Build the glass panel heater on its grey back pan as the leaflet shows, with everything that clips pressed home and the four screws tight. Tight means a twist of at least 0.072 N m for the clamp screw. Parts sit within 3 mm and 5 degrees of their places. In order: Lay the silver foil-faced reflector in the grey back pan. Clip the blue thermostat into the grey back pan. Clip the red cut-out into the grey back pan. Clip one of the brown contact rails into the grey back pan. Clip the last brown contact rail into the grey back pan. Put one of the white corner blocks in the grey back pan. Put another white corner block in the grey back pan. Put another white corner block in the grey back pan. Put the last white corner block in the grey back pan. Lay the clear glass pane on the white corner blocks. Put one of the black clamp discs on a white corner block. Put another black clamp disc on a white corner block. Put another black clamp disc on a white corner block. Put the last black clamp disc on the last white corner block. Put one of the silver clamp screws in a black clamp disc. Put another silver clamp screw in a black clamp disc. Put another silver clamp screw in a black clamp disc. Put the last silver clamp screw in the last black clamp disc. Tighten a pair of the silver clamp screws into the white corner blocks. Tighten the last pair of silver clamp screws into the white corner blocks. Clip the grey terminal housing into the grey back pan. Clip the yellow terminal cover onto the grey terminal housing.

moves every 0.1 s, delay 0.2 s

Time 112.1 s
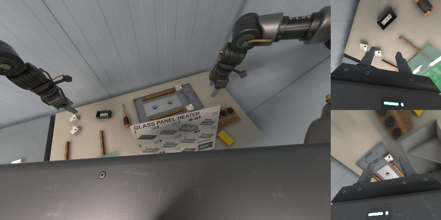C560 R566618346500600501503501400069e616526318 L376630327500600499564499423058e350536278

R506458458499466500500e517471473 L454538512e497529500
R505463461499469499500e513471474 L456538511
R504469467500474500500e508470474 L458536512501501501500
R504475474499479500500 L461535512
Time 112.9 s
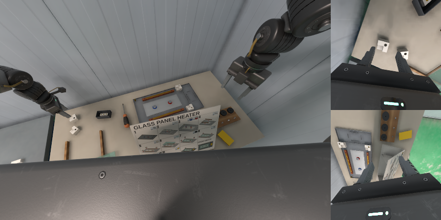C560 R569593323500600501565501424069e624506300 L346657335500600500562500422058e351554283

L494522503
R500500500500500500500 L497518502
L498512501
L499507500
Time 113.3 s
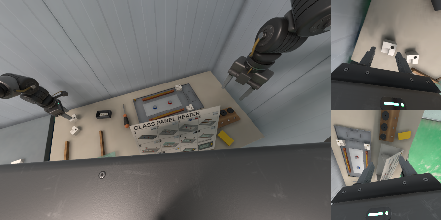C560 R570593322500600500566500425069e625506300 L342666336500600500562500421058e354560286

hold
hold
hold
hold
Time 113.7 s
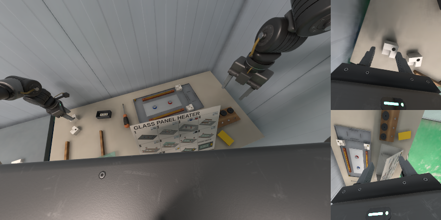C560 R570593322500600500566500425069e625506300 L342668336500600500562500421058e354561287

L500500500
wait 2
L502501497
L504502494499501500500
L505506493
L504511494
L503513496500501500500
